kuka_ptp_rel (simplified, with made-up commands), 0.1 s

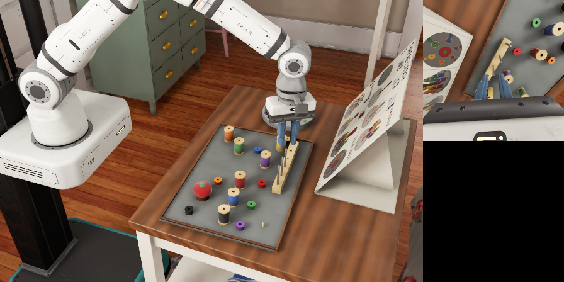R joints -11 41 85 0 55 68, 658 124 895, -1 0 -100, -84 -54 1, 19. Torso joints 451. Base. Camera 841 -811 1595, -31 74 -60, 93 36 -3

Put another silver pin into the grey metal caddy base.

PTP_REL {A1 -0.02, A2 0.43, A3 0.24, A4 0.00, A5 -0.68, A6 0.01}
